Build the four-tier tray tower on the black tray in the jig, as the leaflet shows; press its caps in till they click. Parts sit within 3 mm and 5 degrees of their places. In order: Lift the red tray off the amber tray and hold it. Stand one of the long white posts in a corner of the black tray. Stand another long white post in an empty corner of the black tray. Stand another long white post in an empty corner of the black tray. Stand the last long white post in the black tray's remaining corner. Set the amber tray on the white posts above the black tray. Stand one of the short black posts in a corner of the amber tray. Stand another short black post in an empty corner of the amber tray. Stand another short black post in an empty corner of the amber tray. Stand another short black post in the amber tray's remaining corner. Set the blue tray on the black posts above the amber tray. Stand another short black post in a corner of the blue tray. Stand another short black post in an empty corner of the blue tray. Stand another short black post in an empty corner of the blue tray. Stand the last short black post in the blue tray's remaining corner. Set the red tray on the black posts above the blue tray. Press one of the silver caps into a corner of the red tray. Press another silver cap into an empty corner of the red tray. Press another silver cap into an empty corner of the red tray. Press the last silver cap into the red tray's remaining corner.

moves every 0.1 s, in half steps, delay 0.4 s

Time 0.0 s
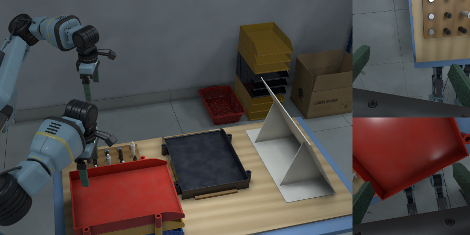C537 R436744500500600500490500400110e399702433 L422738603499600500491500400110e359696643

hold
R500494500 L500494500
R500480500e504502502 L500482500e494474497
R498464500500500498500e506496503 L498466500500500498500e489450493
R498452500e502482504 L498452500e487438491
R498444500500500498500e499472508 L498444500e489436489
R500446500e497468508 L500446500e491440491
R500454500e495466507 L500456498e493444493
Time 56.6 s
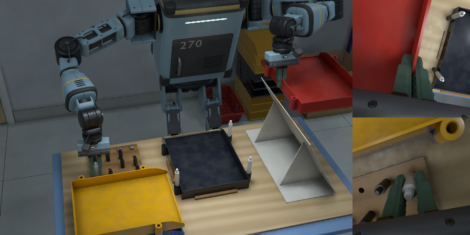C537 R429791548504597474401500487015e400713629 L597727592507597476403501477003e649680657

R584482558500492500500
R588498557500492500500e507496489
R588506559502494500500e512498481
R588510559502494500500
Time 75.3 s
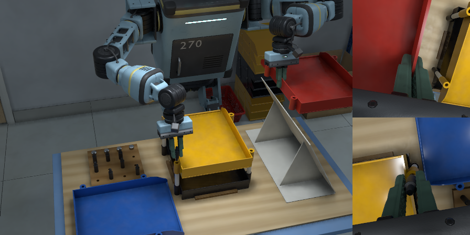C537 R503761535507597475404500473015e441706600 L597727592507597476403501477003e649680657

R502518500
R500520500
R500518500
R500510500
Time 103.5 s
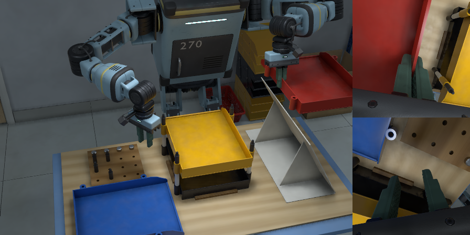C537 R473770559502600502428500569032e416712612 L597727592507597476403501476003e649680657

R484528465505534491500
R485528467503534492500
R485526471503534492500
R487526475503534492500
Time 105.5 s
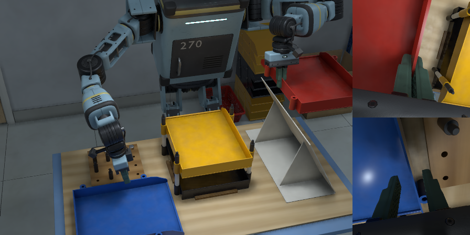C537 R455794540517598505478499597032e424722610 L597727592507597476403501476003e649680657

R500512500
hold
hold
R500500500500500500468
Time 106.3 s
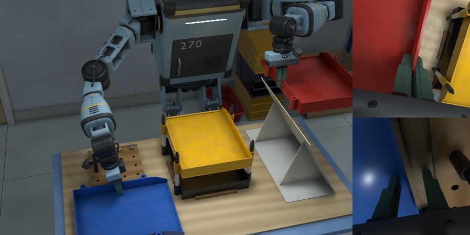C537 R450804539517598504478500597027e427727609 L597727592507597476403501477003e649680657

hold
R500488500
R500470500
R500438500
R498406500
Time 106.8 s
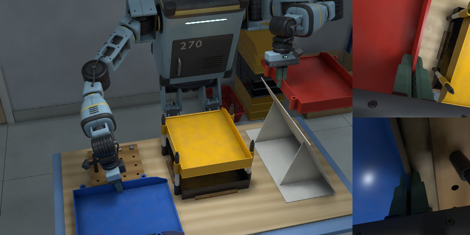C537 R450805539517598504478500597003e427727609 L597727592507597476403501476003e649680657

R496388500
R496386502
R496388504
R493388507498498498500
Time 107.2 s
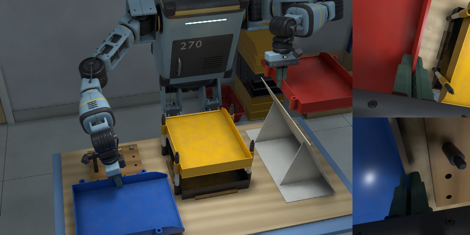C537 R450792539516599505478498597003e423721610 L597727592507597476403501477003e649680657

R487392513498494498500
R480398520498488498500e474456517
R477424528498482500500
R480462536498480500500
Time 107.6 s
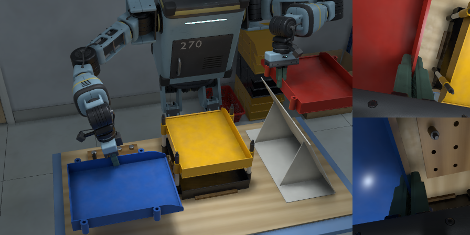C537 R449771540516598505477499597003e419714611 L597727592507597476403501477003e649680657

R491490535498476498500
R509496529498472498500
R525496526498468498500
R534496521498464498500
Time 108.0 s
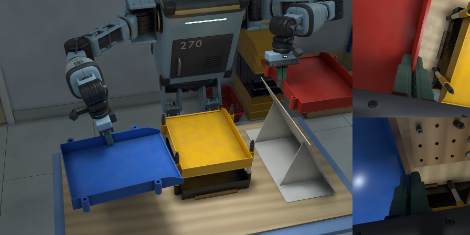C537 R445752545516598507467499594003e413705614 L597727592507597476403501477003e649680657

R540496518498464498500
R548496517498464498500
R552496517498464498500
R552496517498464498500
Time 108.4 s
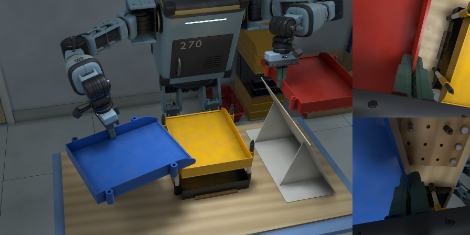C537 R449752552514598511443499582003e410705617 L597727592507597476403501476003e649680657

R554494517498464498500
R554494517498464498500
R554494517498464496500
R554496517498464496500e521494486
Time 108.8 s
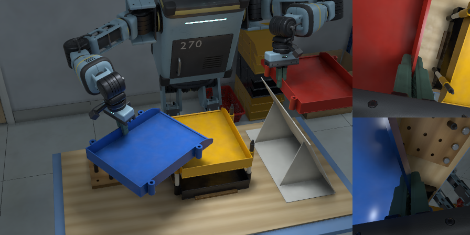C537 R458751555511598514425499566003e413705615 L597727592507597476403501476003e649680657

R554496519498466496500
R554494517498466496500
R554494517500464496500
R554494517500464496500
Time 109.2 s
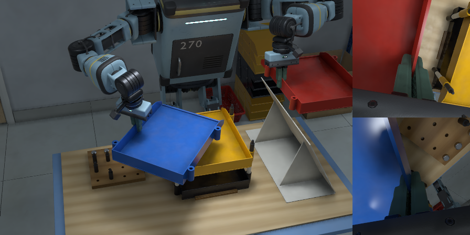C537 R470751559507598516409499542003e418706611 L597727592507597476403501476003e649680657

R552496515500464496500
R548496513500464496500
R541498512500464498500
R535498511500466498500
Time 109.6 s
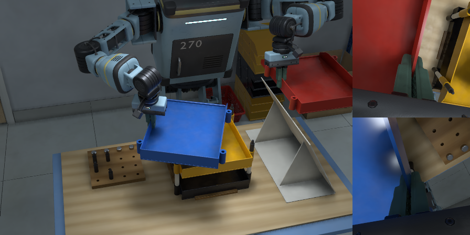C537 R482750563503598517401500515003e424705607 L597727592507597476403501476003e649680657

R533504511500474496500
R533512511500488496500
R525512510
R513504505502500498500
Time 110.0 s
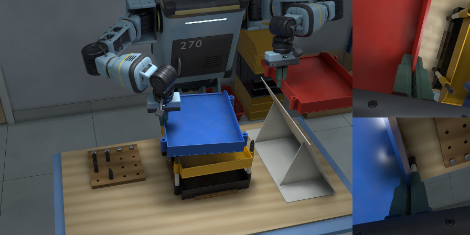C537 R493750566497598517401500484003e433705603 L597727592507597476403501476003e649680657

hold
hold
hold
hold
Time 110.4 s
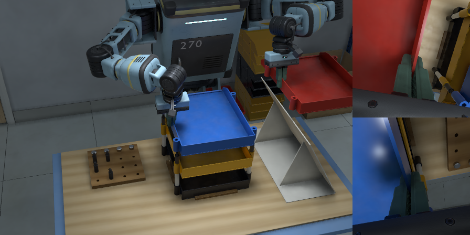C537 R498752568496599517402500479003e435706602 L597727592507597476403501477003e649680657

R500506500
R500514502
R500516502
R500514500
R500514500
R500514502
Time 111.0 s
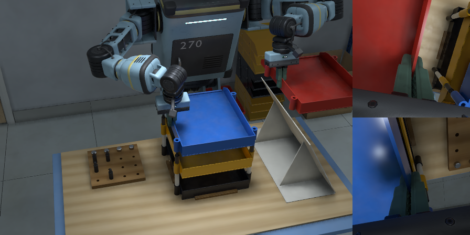C537 R498753568496598517402500478003e436706602 L597727592507597476403501477003e649680657

R502508502
hold
hold
R500500500
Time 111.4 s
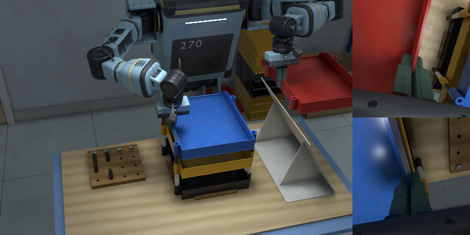C537 R498757568496598517402500478003e435709602 L597727592507597476403501476003e649680657

R500502500500498500527
hold
hold
hold
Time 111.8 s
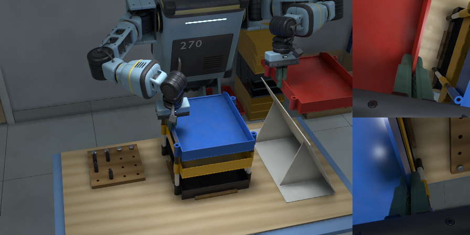C537 R498758568496598517402500478003e436709602 L597727592507597476403501476003e649680657

R498496500
R500480500
R500460500
R496432500e498460500
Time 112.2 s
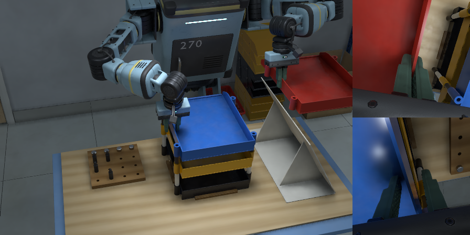C537 R498758568496598517403500478030e436709602 L597727592507597476403501476003e649680657

R486414501498502500503e490436503
R462434506494502499500e463448516
R439472508488502499500
R420512508484504498500
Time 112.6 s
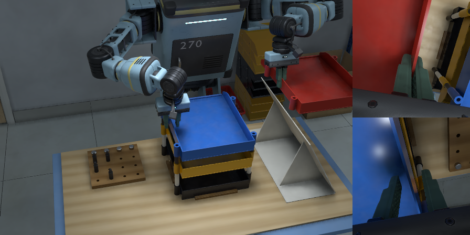C537 R498752568496598517403500477030e436707602 L597727592507597476403501477003e649680657

R414544509483504496500
R413560511483504496500
R415560511481504496500
R415560511484502498500
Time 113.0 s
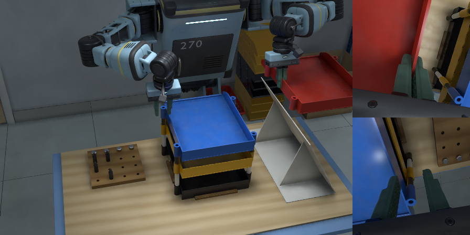C537 R488741569497599510402499479033e428698605 L597727592507597476403501477003e649680657

R414560509484502498500
R414560509484504498500
R414560509483504496500
R416562508481504496500
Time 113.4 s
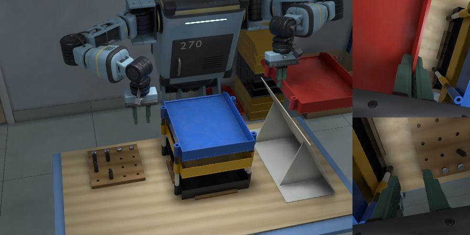C537 R469754571500600497402500482033e409703618 L597727592507597476403501477003e649680657

R420566508482504498500
R433574509486502497500
R446580505490502497500
R466568503494502499500
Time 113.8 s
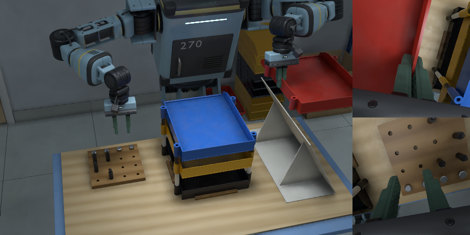C537 R448769573503598483401500485033e393707638 L597727592507597476403501477003e649680657

R486548501
R496524500
R500506500
hold
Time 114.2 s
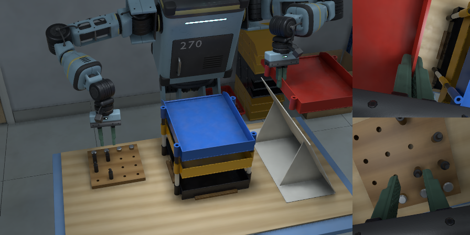C537 R436785574504597475401500487033e389708647 L597727592507597476403501476003e649680657

hold
R500522500
R500542500
R500546500
R500540500
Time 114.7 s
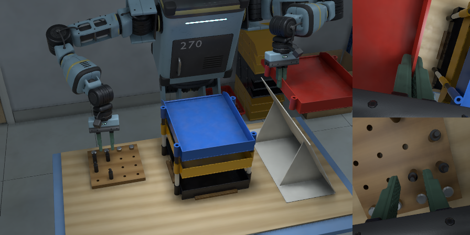C537 R435788574504597474401500487033e389709647 L597727592507597476403501476003e649680657

R500534500
R500528502
R500516500
hold
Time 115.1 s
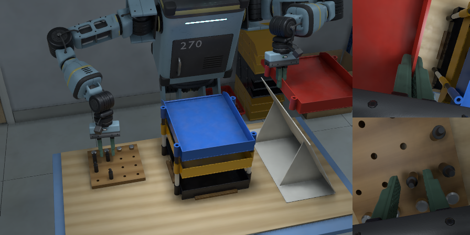C537 R436796574504597475401500487033e390711645 L597727592507597476403501476003e649680657

hold
R500500502500500500467
hold
hold
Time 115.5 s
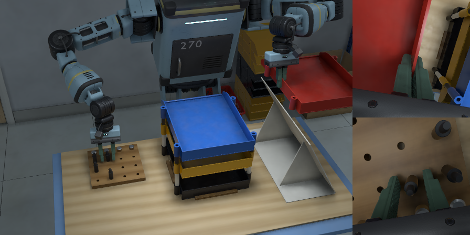C537 R436801574504597475401500487033e391713643 L597727592507597476403501477003e649680657

hold
R500496500
R500480500
R502458498
R515432490
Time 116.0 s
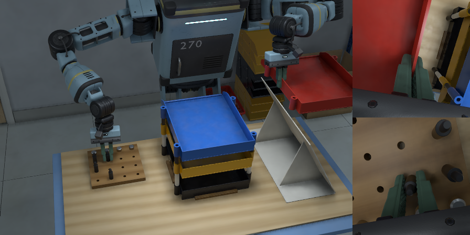C537 R436801575504597475401500487015e391713643 L597727592507597476403501477003e649680657

R530414483
R545412471500498502500
R561418464500496502500e523488453
R570428459500494500500e532492442
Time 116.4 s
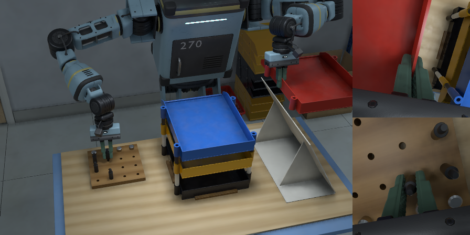C537 R436797574504597474401500487015e390712644 L597727592507597476403501477003e649680657

R574434454500494500500e540496438
R578442454502494500500
R580442452500496500500
R580446454500496500500
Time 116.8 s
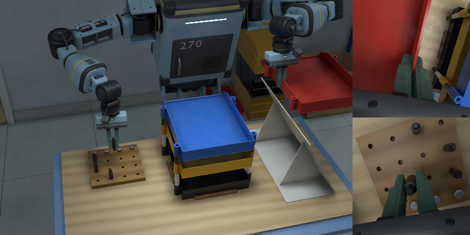C537 R445778569503597474401500485015e392709639 L597727592507597476403501476003e649680657

R582444452498494500500
R582444452498494500500
R582444452500496500500
R582446452500494500500
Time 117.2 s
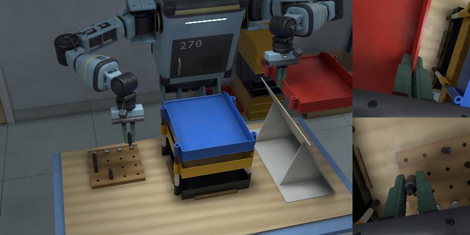C537 R464763557505597475402500481015e406708621 L597727592507597476403501476003e649680657

R582450452498494500500
R582452452498494498500
R576458456
R555476468500498500500
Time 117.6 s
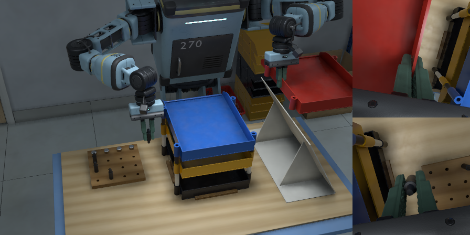C537 R483751546506597476403500477015e422704608 L597727592507597476403501476003e649680657

R532494481
R513502491
hold
hold
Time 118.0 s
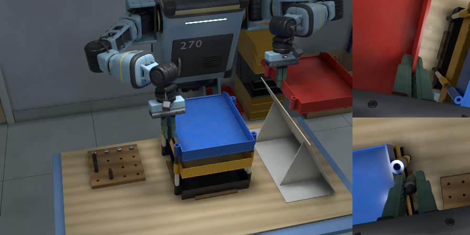C537 R498742537507597476404501474015e436701602 L597727592507597476403501476003e649680657

hold
R500508502
R500516502e494500503
R498520500
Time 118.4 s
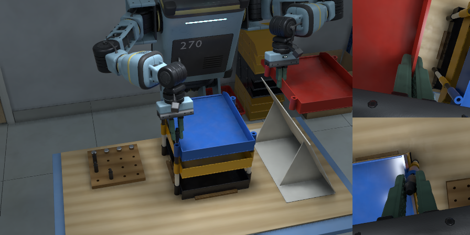C537 R503741535507597476404500473015e442700600 L597727592507597476403501477003e649680657

R500518500
R500520500
R500518500
R500510500
